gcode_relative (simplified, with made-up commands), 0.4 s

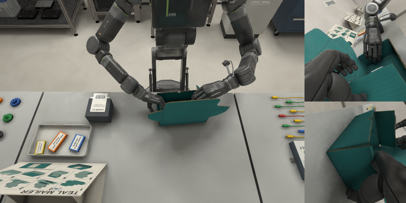R 454 -124 874, 56 19 -80, -15 98 13, 27, tips 15 26 124, 21 68 125, 5 68 125, -12 68 122, -28 70 109. L 446 74 987, 12 -38 -92, -21 89 -40, 53, tips 14 -12 124, 21 -80 125, 4 -80 125, -13 -81 121, -27 -83 109. Base. Camera 897 -156 1740, -51 0 -86, 3 100 -2

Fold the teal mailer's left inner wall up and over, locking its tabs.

T1 G91 G1 X0.2 Y-0.3 Z-0.1 A0.0 B0.0 C0.0 S26.8
T2 G91 G1 X3.0 Y-25.4 Z-31.2 A6.5 B2.8 C0.2 S50.2
T2 M100 (thumb) 1.3 -1.0 0.0
